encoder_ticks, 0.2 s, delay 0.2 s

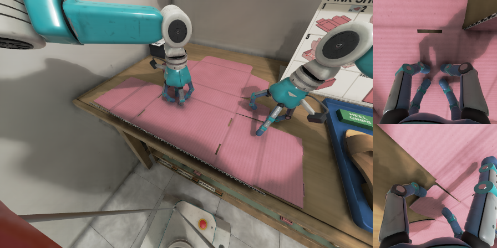R joints 47 21 -50 71 58 -76 -38, 495 -91 14, 3 27 -96, 11 96 27, 44, tips 0 -29 113, 96 0 109, 0 28 111, -96 0 108. L joints 47 33 -58 84 55 -84 -89, 463 188 12, 2 1 -100, 78 62 2, 31, tips 0 24 120, 21 0 120, 0 -21 119, -21 0 120. Torso joints 479. Base. Head 22 51. Camera 144 28 307, 58 24 -78, 38 -93 0
2582,2291,1480,2859,2708,1186,1613,44,0,-29,113,96,0,109,0,28,111,-96,0,108,2580,2427,1385,3003,2679,1090,1038,31,0,24,120,21,0,120,0,-21,119,-21,0,120,479,0,0,2048,2302,2631

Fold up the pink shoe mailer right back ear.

2567,2308,1515,2893,2744,1205,1593,29,0,-23,110,96,0,109,0,29,111,-96,0,109,2571,2415,1378,2973,2683,1110,1019,44,0,29,123,29,0,123,0,-29,123,-29,0,123,479,0,0,2048,2300,2631
